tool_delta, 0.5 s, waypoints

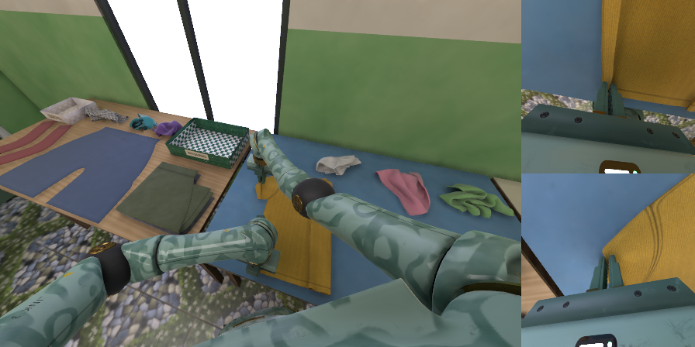R 6 584 476, 0 100 0, 94 0 -33, 5. L -8 584 140, 0 100 -1, 95 0 -32, 4. Base. Head -14 49. Camera 1378, 0 75 66, 100 0 0

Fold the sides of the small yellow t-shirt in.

R499507503500500500497 L500505502500500500499 B500500500 E499500
